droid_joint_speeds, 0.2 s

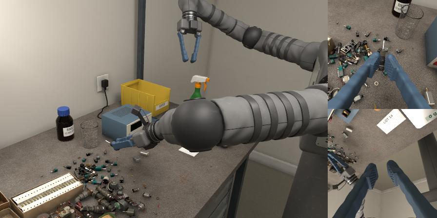R joints 92 33 -65 70 -120 140 39, 564 -154 361, -25 43 -86, -72 -68 -13, 18. L joints 92 48 -121 112 29 -64 -61, 662 229 114, 84 -4 -54, -5 -100 -1, 9. Camera 177 941 642, 37 -83 -41, -90 -43 6

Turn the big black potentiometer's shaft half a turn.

[-0.01, -0.06, 0.03, -0.21, -0.06, 0.09, 0.50, 0.85, -0.21, -0.11, 0.09, 0.35, -0.73, -0.41, 0.27, 1.00]
